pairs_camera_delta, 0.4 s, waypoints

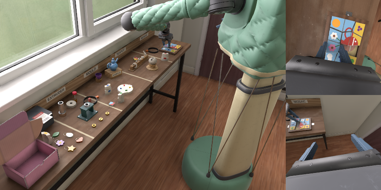R 637 -591 2112, -62 14 77, 53 -65 54, 110. L 201 -426 2177, 16 56 82, 86 33 -39, 40. Base. Camera 927, 4 -82 -57

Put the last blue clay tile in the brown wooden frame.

R: position x=+0 y=+0 z=+0 rotation rx=+0.1 ry=+0.0 rz=+0.0 | L: position x=-1 y=+9 z=+7 grip=-5 | base forward=+0 left=+0 turn_left=+0.0
